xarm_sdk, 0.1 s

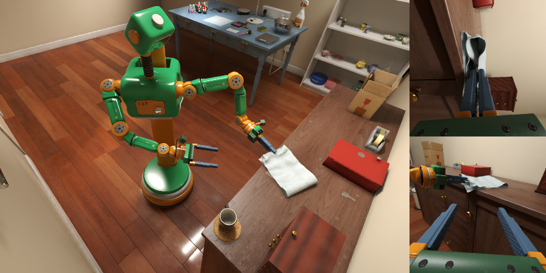R 349 302 829, 9 99 -11, 100 -9 0, 80. L 310 577 824, 82 56 -14, 12 7 99, 3. Camera 908 200 1554, -69 6 -72, 4 100 5
right.set_servo_cartesian([349.0, 301.7, 829.5, -178.3, -83.7, 82.9])
right.set_gripper_position(850)
left.set_servo_cartesian([310.4, 577.2, 824.3, 98.0, -0.5, 124.5])
left.set_gripper_position(30)

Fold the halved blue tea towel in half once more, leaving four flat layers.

right.set_servo_cartesian([348.8, 301.8, 829.6, -178.4, -83.7, 83.0])
left.set_servo_cartesian([308.3, 576.4, 821.5, 97.7, -0.2, 124.6])
left.set_gripper_position(45)
